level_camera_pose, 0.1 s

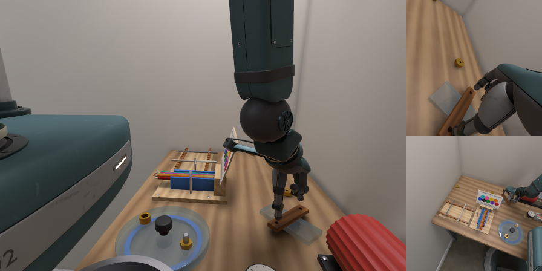R 189 253 387, 7 100 -1, 78 -5 63, 51, tips 15 2 125, 15 92 125, 6 43 74. Base. Camera 1184, 0 25 97, 100 0 0
R547563347507600499578495563051t500500500i500500500m500500500 B500500500

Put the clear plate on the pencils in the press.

R547562347501600505586497552051i500499500
